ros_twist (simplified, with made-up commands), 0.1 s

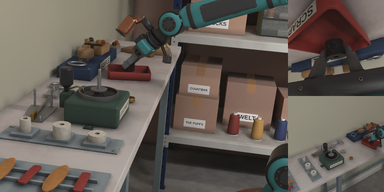R 647 97 46, 67 11 -73, -16 99 0, 39. Camera -197 1373 414, 49 -82 -30, -84 -53 7

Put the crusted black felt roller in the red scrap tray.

twist: {linear: {x: 0.002, y: 0.000, z: -0.042}, angular: {x: 0.00, y: 0.00, z: 0.00}}
gripper: {position: 0.029}
